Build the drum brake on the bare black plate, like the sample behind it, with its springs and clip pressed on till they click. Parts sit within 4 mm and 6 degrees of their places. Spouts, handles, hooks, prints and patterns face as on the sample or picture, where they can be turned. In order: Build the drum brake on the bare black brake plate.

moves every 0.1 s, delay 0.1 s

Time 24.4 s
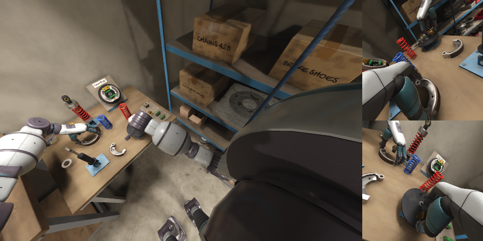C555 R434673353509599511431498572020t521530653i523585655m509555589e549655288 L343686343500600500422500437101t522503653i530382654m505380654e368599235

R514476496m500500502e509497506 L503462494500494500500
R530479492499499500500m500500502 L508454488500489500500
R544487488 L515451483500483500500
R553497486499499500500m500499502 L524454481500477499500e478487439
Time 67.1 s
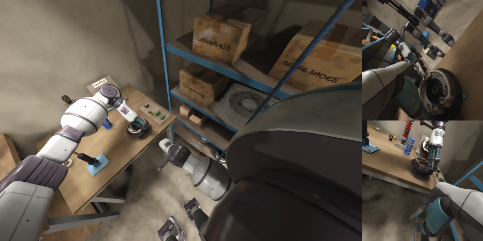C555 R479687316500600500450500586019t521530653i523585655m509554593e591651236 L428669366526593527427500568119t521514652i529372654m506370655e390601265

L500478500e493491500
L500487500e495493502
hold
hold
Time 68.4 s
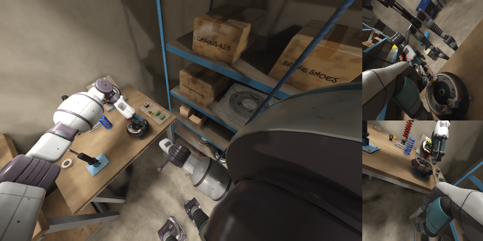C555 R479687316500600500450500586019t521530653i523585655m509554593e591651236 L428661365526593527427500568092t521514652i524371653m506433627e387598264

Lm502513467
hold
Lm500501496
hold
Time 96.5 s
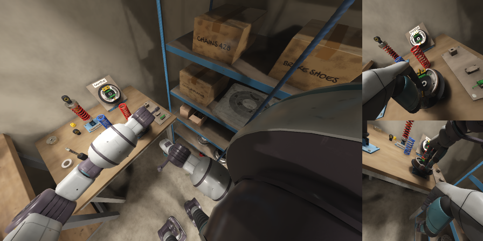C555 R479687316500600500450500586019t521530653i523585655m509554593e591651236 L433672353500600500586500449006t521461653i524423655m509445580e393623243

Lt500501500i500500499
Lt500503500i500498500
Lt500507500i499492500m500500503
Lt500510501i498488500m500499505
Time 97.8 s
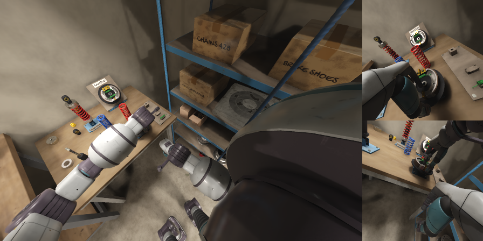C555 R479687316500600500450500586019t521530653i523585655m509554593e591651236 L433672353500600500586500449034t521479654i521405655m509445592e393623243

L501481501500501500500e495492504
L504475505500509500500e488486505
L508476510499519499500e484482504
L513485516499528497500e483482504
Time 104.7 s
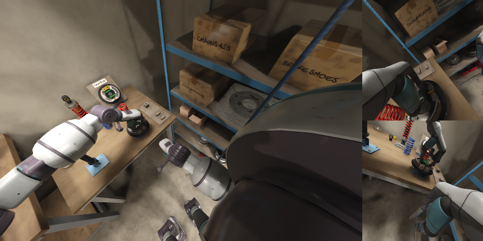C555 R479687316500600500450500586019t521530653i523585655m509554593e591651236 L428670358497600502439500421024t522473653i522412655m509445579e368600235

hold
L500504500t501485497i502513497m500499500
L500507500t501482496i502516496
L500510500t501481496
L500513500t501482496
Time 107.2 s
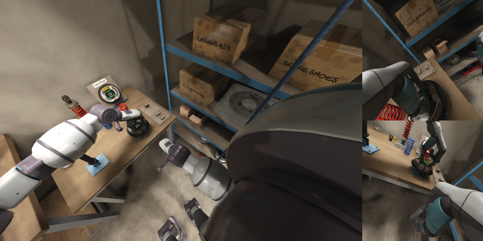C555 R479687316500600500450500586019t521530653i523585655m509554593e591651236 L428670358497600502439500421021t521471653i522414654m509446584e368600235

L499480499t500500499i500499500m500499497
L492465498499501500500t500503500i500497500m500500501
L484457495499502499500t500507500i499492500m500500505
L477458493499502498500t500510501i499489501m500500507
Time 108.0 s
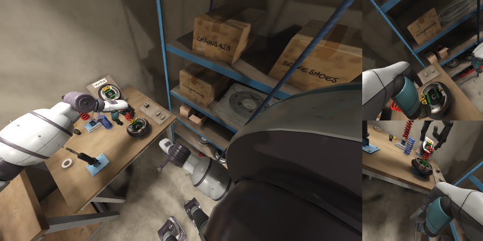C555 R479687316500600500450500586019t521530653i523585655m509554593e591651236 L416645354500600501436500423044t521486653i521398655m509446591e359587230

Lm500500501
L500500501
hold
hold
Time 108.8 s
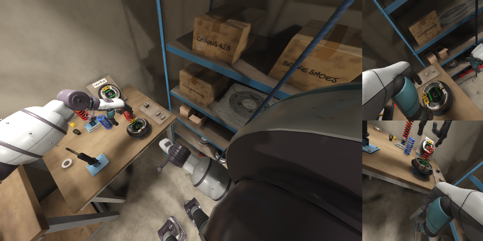C555 R479687316500600500450500586019t521530653i523585655m509554593e591651236 L415644354500600500436500424053t522492653i521392655m508446593e359587230

hold
hold
hold
hold
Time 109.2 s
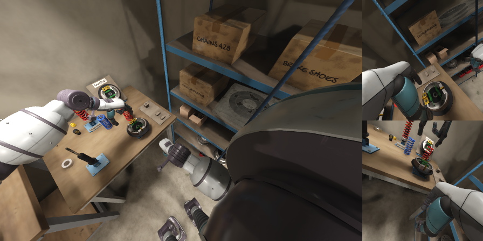C555 R479687316500600500450500586019t521530653i523585655m509554593e591651236 L415644354500600500436500424053t522492653i521392655m508446593e359587230

done
